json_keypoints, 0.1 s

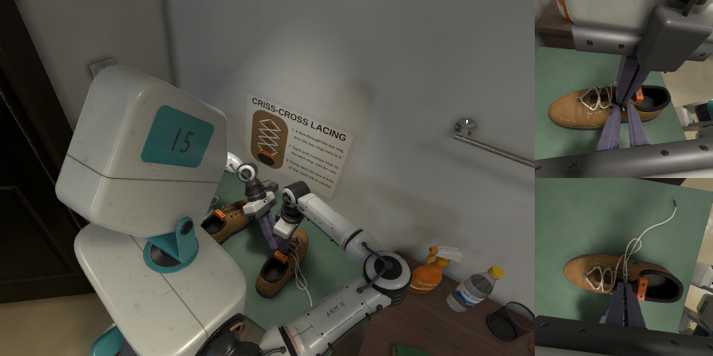R 419 -37 112, 0 0 -100, -98 -20 0, 3. L 412 -2 104, -9 -67 -73, -94 -19 29, 15. Base. Camera -52 -315 924, 56 46 -68, 70 -71 9
{"right": {"points": [418.8, -36.5, 232.1, 430.1, -34.4, 112.1, 407.2, -39.2, 112.1]}, "left": {"points": [423.9, 78.5, 192.3, 396.2, -5.5, 109.4, 428.8, 1.0, 99.2]}, "base": [0.0, 0.0, 0.000]}

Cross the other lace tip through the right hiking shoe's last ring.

{"right": {"points": [418.8, -36.4, 232.1, 428.5, -34.7, 112.1, 408.9, -38.8, 112.1]}, "left": {"points": [423.6, 78.6, 192.5, 402.8, -4.0, 107.4, 421.5, -0.3, 101.5]}, "base": [0.0, 0.0, 0.001]}
